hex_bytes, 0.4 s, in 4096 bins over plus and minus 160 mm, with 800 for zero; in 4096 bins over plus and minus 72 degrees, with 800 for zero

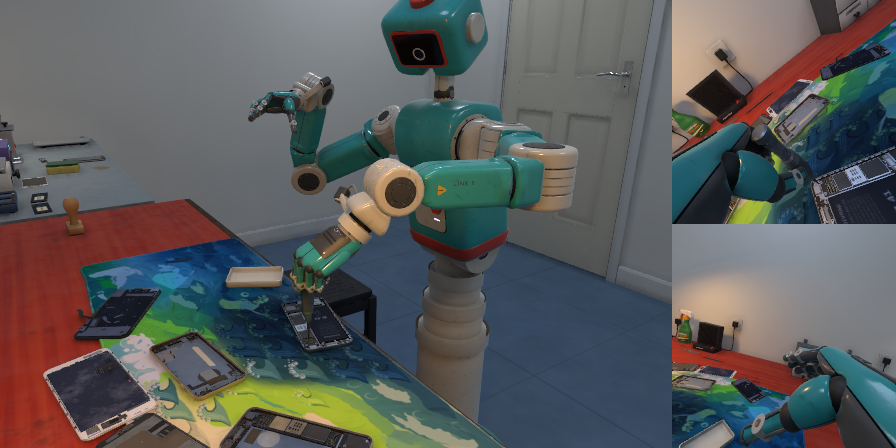R -112 110 933, -4 60 -80, -86 -43 -28, 63, tips 10 -8 81, 14 69 82, 3 70 83, -8 70 80, -19 69 68. L -38 270 566, -22 94 25, 83 5 56, 5, tips 10 -19 82, 11 -39 83, 4 -30 43, -6 -28 37, -14 -27 35. Camera 1108, 0 31 95, 100 1 0

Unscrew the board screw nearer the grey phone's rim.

7FE8058048008008000008008008008008008008008008008008008008008008007FB7E58117528269F9FFF800800800800800800800800800800800800800800800
